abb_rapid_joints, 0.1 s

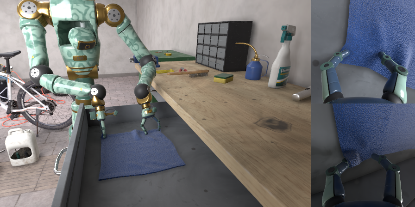R joints 30 1 -71 73 2 -69 64, 356 80 766, 44 6 -89, 89 11 45, 25, tips 0 -18 96, 0 18 96. L joints 1 38 -26 94 12 -54 139, 354 275 759, 47 14 -87, 28 -96 0, 46, tips 0 30 95, 0 -27 96. Torso joints 449. Camera 1056 104 1152, -91 24 -35, 25 97 0
T_ROB_R: MoveAbsJ [30.1,1.3,-71.4,73.2,2.5,-69.3,64.2], vmax, fine, tool0;
T_ROB_R: g_MoveTo 25.5;
T_ROB_R: Set_thumb [0.0,-18.0,96.2];
T_ROB_R: Set_index [0.0,18.4,96.5];
T_ROB_L: MoveAbsJ [0.6,38.5,-25.6,93.6,11.6,-54.2,139.3], vmax, fine, tool0;
T_ROB_L: g_MoveTo 46.3;
T_ROB_L: Set_thumb [0.0,29.8,95.2];
T_ROB_L: Set_index [0.0,-27.5,95.8];
Set_torso [449.4];

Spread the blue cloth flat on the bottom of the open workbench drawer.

T_ROB_R: MoveAbsJ [30.0,1.4,-71.4,73.5,2.4,-69.4,64.2], vmax, fine, tool0;
T_ROB_R: g_MoveTo 24.8;
T_ROB_R: Set_thumb [0.0,-18.3,96.1];
T_ROB_R: Set_index [0.0,17.3,96.5];
T_ROB_L: g_MoveTo 26.7;
T_ROB_L: Set_thumb [0.0,18.8,95.2];
T_ROB_L: Set_index [0.0,-12.5,94.8];
